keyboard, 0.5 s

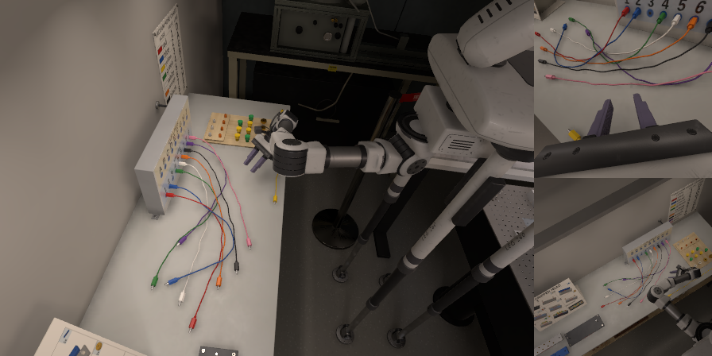R 11 872 852, -57 70 -43, -60 0 80, 37. Base. Camera 1760, 6 74 67, 100 -9 0

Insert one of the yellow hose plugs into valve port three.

> d87 f16 s72 q11
